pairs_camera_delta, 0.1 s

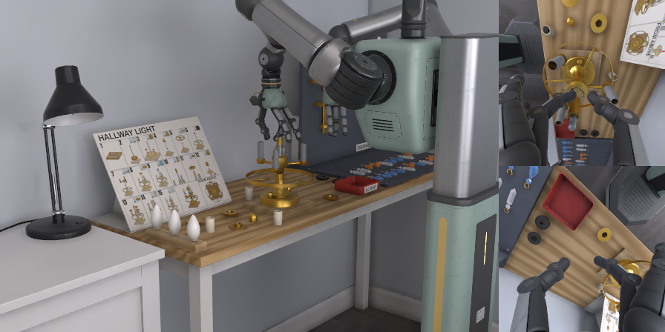R 277 -118 2354, 0 97 23, 2 23 -97, 37, tips 0 -28 145, 23 103 129, 0 27 146, -23 102 129. L 68 -94 2170, 1 97 22, -73 -14 67, 16, tips 0 18 145, 23 -88 139, 0 -16 146, -23 -89 139. Base. Camera 630, 0 -97 -23

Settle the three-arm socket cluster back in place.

R: position x=-1 y=+0 z=+0 rotation rx=+0.1 ry=+0.0 rz=-0.1 grip=-1 thumb thumb_x=+0 thumb_y=+0 thumb_z=+0 index index_x=+0 index_y=+0 index_z=+0 middle middle_x=+0 middle_y=-1 middle_z=+0 ring ring_x=+0 ring_y=+0 ring_z=+0 | L: position x=-26 y=+56 z=+1 rotation rx=+0.4 ry=+14.3 rz=+3.8 grip=+1 thumb thumb_x=+0 thumb_y=+0 thumb_z=+0 index index_x=+0 index_y=-12 index_z=-8 middle middle_x=+0 middle_y=-1 middle_z=+0 ring ring_x=+0 ring_y=-11 ring_z=-7 | base forward=+0 left=+0 turn_left=+0.0
